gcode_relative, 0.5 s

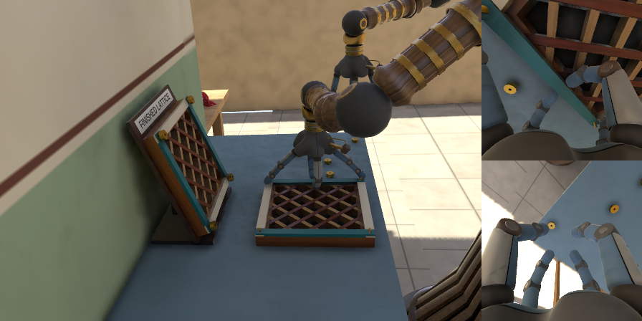R 388 -398 169, 0 0 -100, 100 -3 0, 62, tips 0 -45 179, 36 0 180, 0 36 180, -36 0 180. L 532 -58 32, 3 1 -100, -14 99 0, 30, tips 0 24 162, 146 0 157, 0 -25 162, -145 0 158. Base. Camera 527 1216 713, 16 -89 -42, -99 -14 -9

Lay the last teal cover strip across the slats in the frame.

T1 G91 G1 X0.0 Y0.0 Z0.0 A0.0 B0.0 C0.0 S35.4
T1 M100 (thumb) 0.0 8.9 -1.6
T1 M100 (index) -8.9 0.0 -2.7
T1 M100 (middle) 0.0 -9.1 -2.7
T1 M100 (ring) 8.9 0.0 -2.7
T2 G91 G1 X0.0 Y0.0 Z0.0 A0.0 B0.0 C0.0 S29.9
